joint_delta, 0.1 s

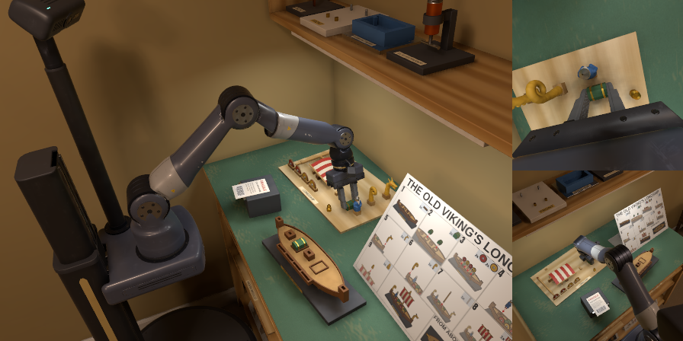R joints 4 59 56 -16 64 89, 652 -97 29, 2 -26 -97, -100 -8 0, 33. Torso joints 499. Base. Camera 97 -1007 891, 23 80 -56, 93 -35 -12

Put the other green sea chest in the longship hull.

R499482514500503500494 B500500500
